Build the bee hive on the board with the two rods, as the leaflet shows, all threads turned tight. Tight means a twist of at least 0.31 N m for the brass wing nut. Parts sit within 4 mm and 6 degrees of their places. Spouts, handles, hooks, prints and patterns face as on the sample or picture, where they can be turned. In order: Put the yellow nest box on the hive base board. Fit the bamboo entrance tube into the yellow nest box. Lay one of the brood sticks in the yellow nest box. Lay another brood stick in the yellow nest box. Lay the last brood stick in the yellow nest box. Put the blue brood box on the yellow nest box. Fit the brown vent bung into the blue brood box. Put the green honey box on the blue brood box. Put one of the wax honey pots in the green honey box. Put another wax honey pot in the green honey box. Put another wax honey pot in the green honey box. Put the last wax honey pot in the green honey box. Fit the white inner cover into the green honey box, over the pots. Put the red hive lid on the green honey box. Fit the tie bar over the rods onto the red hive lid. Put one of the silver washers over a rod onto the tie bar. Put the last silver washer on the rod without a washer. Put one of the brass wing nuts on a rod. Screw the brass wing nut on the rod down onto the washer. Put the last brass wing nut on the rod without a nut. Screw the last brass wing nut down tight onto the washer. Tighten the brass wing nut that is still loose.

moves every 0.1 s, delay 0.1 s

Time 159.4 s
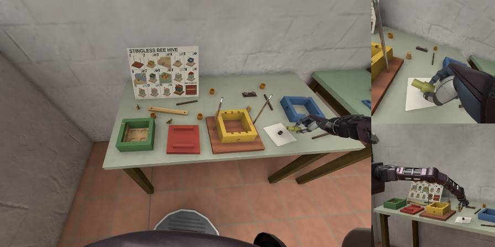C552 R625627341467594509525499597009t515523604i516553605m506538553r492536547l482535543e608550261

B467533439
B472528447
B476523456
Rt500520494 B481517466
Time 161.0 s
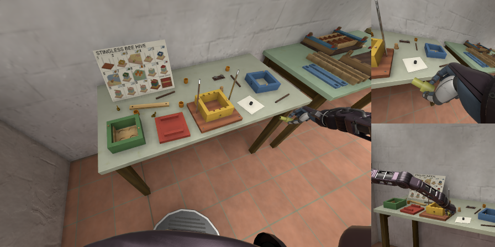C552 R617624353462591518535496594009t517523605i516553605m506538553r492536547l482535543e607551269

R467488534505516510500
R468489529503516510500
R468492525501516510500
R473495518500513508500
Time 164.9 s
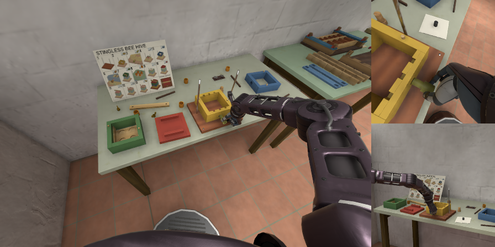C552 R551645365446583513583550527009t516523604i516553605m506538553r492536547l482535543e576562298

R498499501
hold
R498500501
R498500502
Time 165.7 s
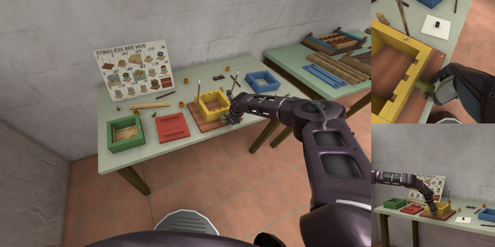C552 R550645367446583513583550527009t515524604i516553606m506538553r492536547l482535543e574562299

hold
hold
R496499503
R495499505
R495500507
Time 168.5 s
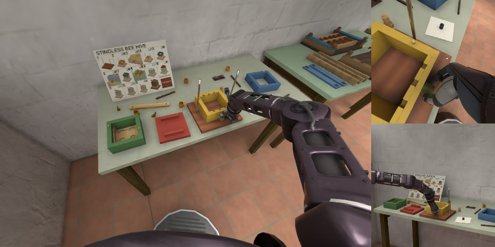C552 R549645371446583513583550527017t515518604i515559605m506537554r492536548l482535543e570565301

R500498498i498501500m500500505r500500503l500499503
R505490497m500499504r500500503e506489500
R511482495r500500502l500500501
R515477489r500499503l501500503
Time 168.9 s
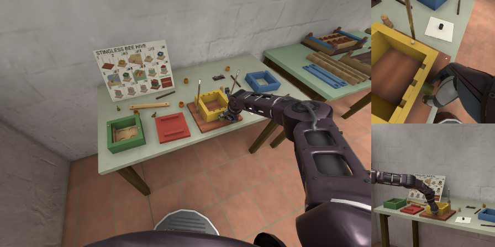C552 R550643370446583513583550527021t513516604i513562605m506536561r492535553l482533547e573561300

R517477482m500500501
R518478472
R519481463
R518485455
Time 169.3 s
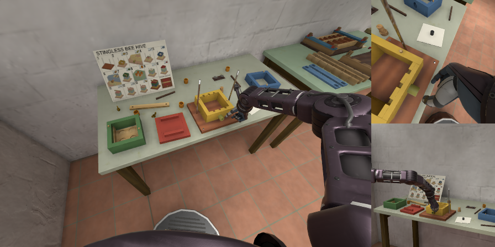C552 R557635363446583513583549527020t513516604i513562605m506536562r492534556l482533550e583554295

R518487451e541489462
R518488449
R517489453
R510493470
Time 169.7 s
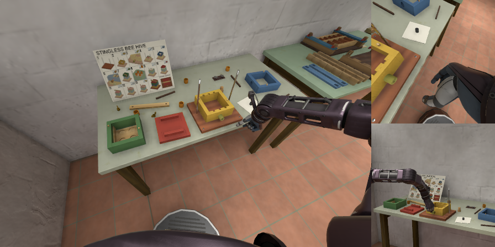C552 R565629344446583514583549527020t513516604i513562605m506536562r492534556l482533550e600548280

R502497488
hold
hold
hold
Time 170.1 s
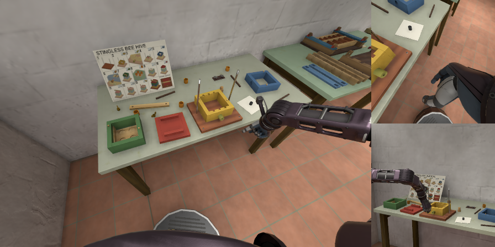C552 R568627336446583513583549527020t513516604i513562605m506536562r492534556l482533550e604547274

hold
R500500499
R500500499
hold
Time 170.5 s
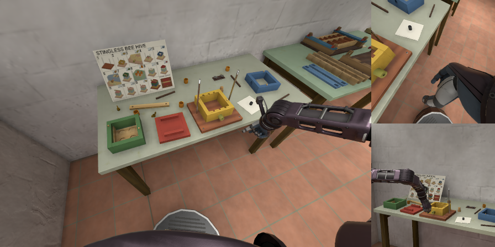C552 R568627337446583513583550527020t513516604i513562605m506536562r492534556l482533550e604547274

hold
hold
B502495504
B506487511
B510478519
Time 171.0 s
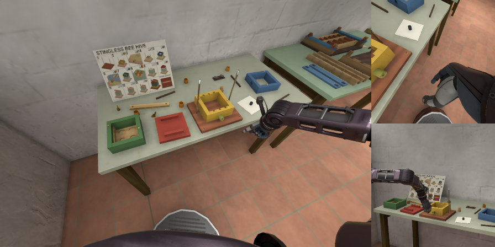C552 R568627337446583513583549527020t513516604i513562605m506536562r492534556l482533550e606547275

B514469527
B518461533
B522455539
B524450543
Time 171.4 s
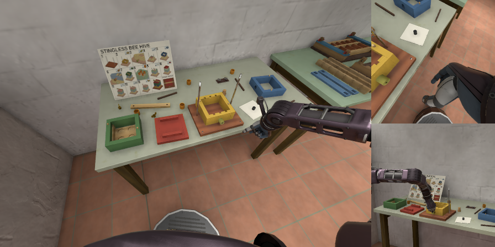C552 R568627337446583513583549527020t513516604i513562605m506536562r492534556l482533550e605547274

B526446547
B527444549
R499500500 B528443550
B529442551
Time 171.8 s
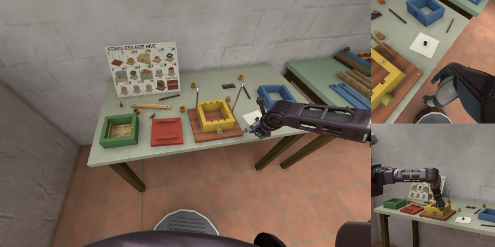C552 R568627336446583513583550527020t513516604i513562605m506536562r492534556l482533550e604547274

B527445548
B525449545
B523454541
R497498499500500499500 B520459536
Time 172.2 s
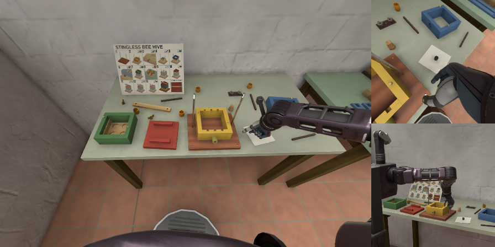C552 R567627336446583513583550527020t513516604i513562605m506536562r492534556l482533550e605547277

B516466529
B512473523
B508483515
B503492507
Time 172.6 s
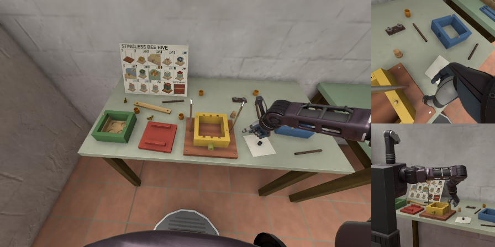C553 R567627336446583513583549527020t513516604i513562605m506536562r492534556l482533550e603547274

hold
hold
hold
hold
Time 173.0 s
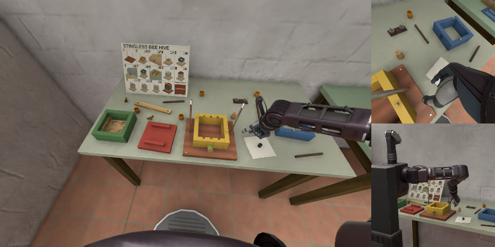C552 R568627337447584513583549527020t513516604i513562605m506536562r492534556l482533550e605547274

R510502499497494497500t500504500i500496500
R518504497495487494500t500505500i500495500
R522504496494484493500t499505500i500494500e504504496
R523504495493484492500t499500500i500498500e503505497
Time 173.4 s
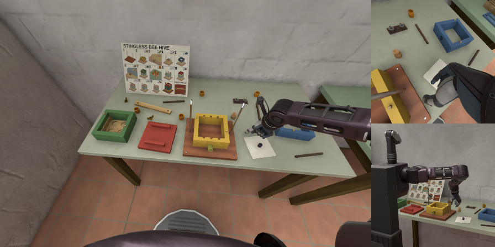C552 R572628336449586505582547532016t513519605i513559606m506536562r492534556l482533550e604547274

R523505495494484491500t500506499i501493499m500500499r500500499l500500499
R522505496495484491500t500502500i500499500m500501500r499500500l500499500
R522505495495484491500t501507498i501492498m500500499r500500499l500500499
R522505495495483491500t500499500i499502500m500500501r500500501l500500501
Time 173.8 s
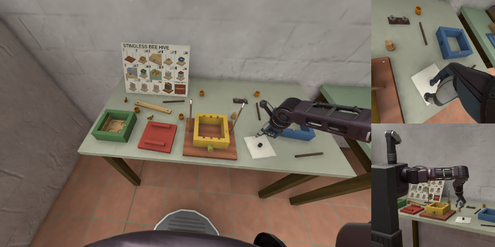C552 R582630334460591487578541547009t513523604i513554605m506536562r492534555l482533550e605548273

R521505495496484491500r500501500
R522505495497484490500r500500501e502506495
R522505495498484490500t500499501r500500499
R522505494498484490500r500499500
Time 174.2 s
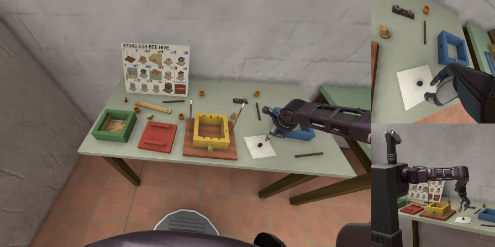C552 R594633331480594472569533564010t513523604i513555605m506536563r492534556l482533551e606550271

R521505495498484490500r500500499
R521505495498484490500e504506491
R521505494499484490500
R522505493500485490500
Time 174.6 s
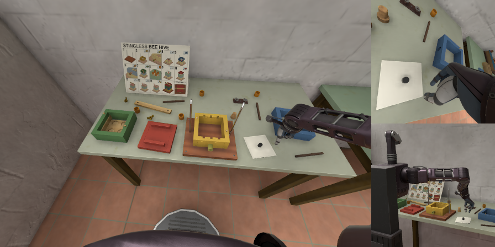C552 R602635329498595468558527577010t513523605i513555605m506536563r492534555l482533551e607551269

R521505493501484490500
R521505493501484489500r500500501
R521506493501484490500e506508486
R521506494502484490500
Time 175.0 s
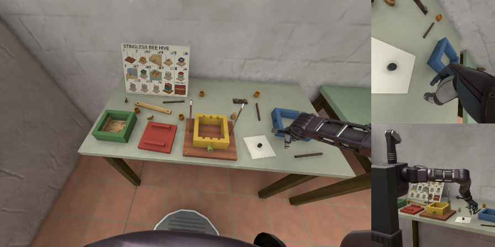C552 R614639327522593471540519590010t513523605i512555605m506536563r492534555l482533551e610554264

R523506493503484490500l500500499
R522505493503484490500
R522505493504485490500
R522506493504484491500
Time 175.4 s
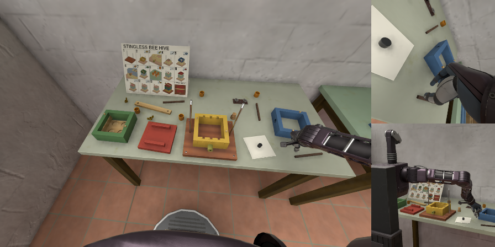C552 R623641325538590480522512597010t513523605i512555605m506536563r492534556l482533550e611556259

R522506493505484491500
R522505492505485491500
R521505493505486492500
R519505493504488494500
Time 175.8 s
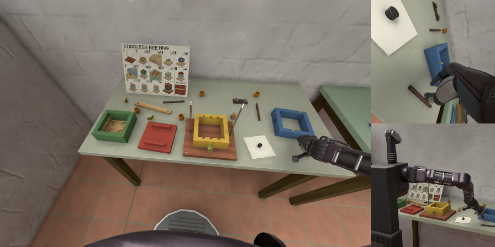C552 R634643322554584498499503600010t513523605i512555605m506536563r492534556l482533550e614559251

R517504494502492496500
R514503496501496498500
R508501498
R503500499
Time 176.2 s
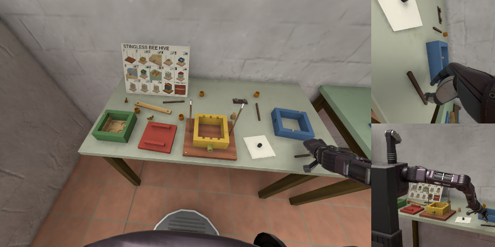C552 R641645321558581506488501599010t513523605i512555605m506536563r492534556l482533550e614560249

R500499500501500499500
R499499500
hold
hold
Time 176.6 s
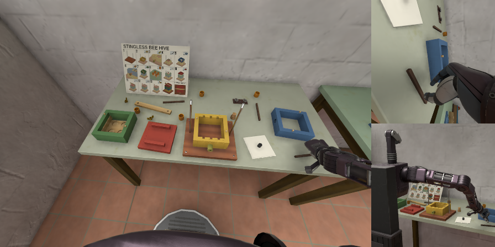C552 R642645320558581507488500599010t513523605i512555605m506536563r492534556l482533550e614560249

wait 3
R498499500
hold
R498499500
hold
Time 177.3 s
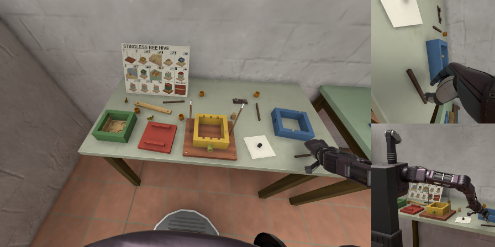C552 R642645320558581507488500599010t513523605i512555605m506536563r492534556l482533550e614560249

hold
R505508503
R511516505
R510519505
R506516503
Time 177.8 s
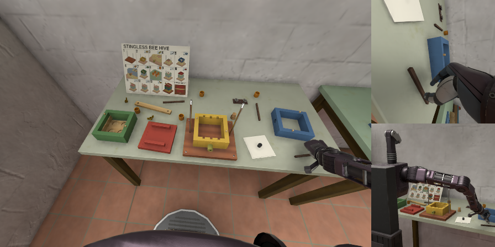C552 R644649322558581507488500599010t513523605i512555605m506536563r492534556l482533550e613563251

R502512501500500500500
R500510500
R499505499
hold
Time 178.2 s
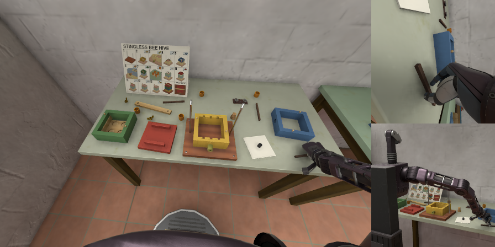C552 R646655322558581507488500599010t512523605i512555605m506536563r492534556l482533550e611569254

R499500500
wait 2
Rt501506500i501496500
hold
Rt501506500i501496500
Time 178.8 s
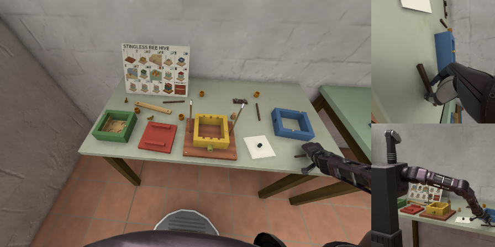C552 R646655322558581507488500599008t512525605i513554605m506536563r492534556l482533550e611569254

Rt500506500i500495500
Rt500506500i500495500
Rt500506500i500494500
Rt501506500i501493500
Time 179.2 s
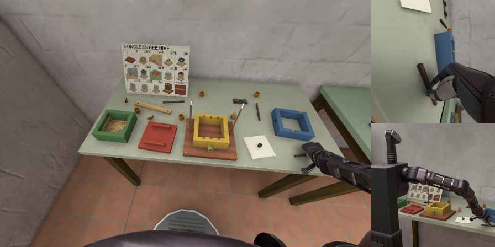C552 R646655323558581507488500599000t512531605i513551606m506536563r492534556l482533550e611569254

Rt501505498i501494498m500500499r500500499
Rt501509496i502490496m500500497r500500498l500500498
Rt501510495i502489495r500500497l501500498
R499499499t501511496i502487496m500500497l501500498
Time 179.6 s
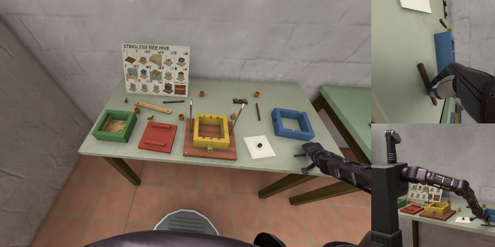C552 R646655323558581507488500599000t512533605i513550606m506536562r492534555l482533549e611569254

R497490499m500500497r500500498l501500498
R494480500500499500500r500500498l500500498
R485476500500496500500t501508498i501491497m500500497r500500498l500500498
R474476499500493500500t501507499i501493498r500500498
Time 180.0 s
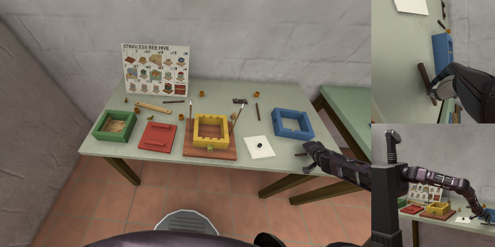C552 R645652322558581507488500599000t512532605i513549606m506537558r492534552l483533547e612566252

R461479499500489500500t501507498r500501499l500501499
R453482500500487500500t501509498e505486489
R448484501500486500500t502510497i502491497
R446485501500486500500t502510497i502490497r499501499
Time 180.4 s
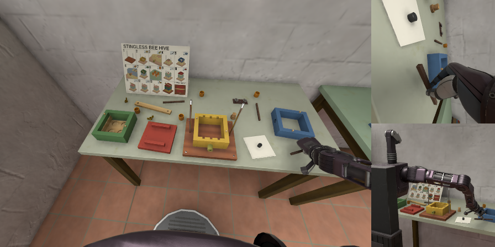C552 R630643323557581516474500596000t512532605i513550606m506537556r492534550l482534545e615558247

R445486500500485500500t502511496i502489496m500501499l500500499
R445486500500485500500t501512496i501488496m500501498r500501498l500501499
R445486500500485501500l500501499
R445486501500485501500t502512496m500500498r500501498l500501499
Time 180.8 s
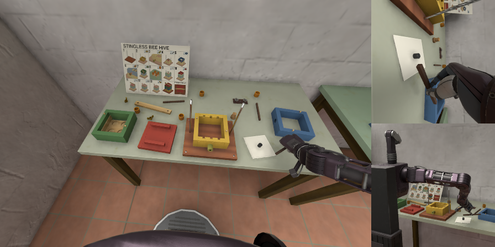C552 R605636323552581528452500588000t512533605i513549606m506538554r492535549l482535544e615556245

R445486501500485500500l500500499e499496510
R445486501500485500500t502510497i502490497
R445486500500485500500t502509497i502491497
R444487500499485500500m500500501r500500501l500500501
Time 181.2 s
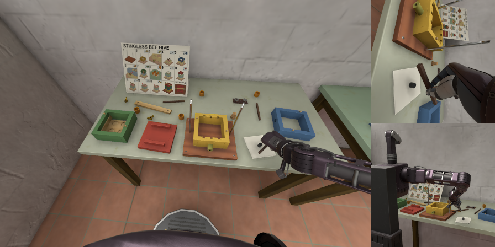C552 R582630323544581539434500575000t512533605i513550606m506537553r492536548l482535543e615554250

R445486500500486500500t501507498i500493498m500500502r500499502l501499502
R445486501500486501500i500493498m500500503
R446487501500485501500r500499502e489496530
R446486501500485500500l500500501
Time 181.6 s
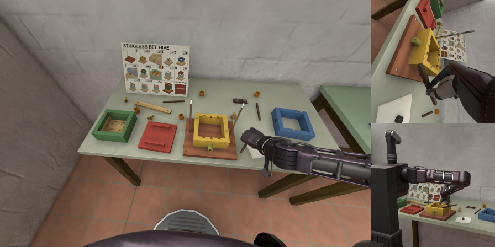C552 R559624324535581547420500560000t512532605i513550606m506537555r492535549l482534545e611554261

R446486501500485500500
R448488502500485500500
R456493508500485500500
R466499517500486500500e481492529
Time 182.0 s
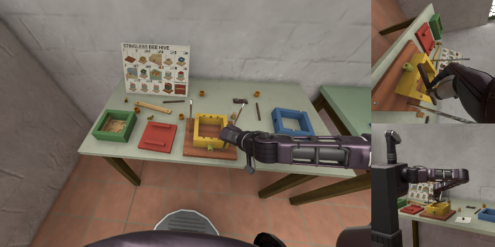C552 R537619325524581554409500541000t512532605i513550606m506537556r492535550l482534546e604553275

R479507528500486501500
R490515536500485500500
R498520540500486500500
R502521539500488500500t501508497i501491497m500499501
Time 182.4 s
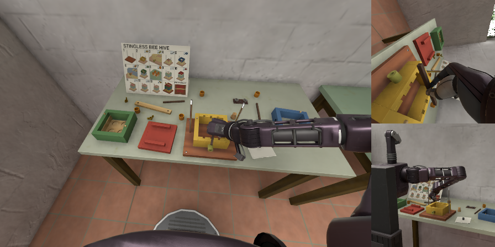C552 R529623337512581557402500521000t512532605i513550606m506537556r492535550l482534546e596551285

R503520529500491501500t502509497m500499500
R502517518500494500500t502510497i502490497r500501499l500500499
R501510507t502511497i502489497m500501498r500501498
R499504502t501508498i501492498
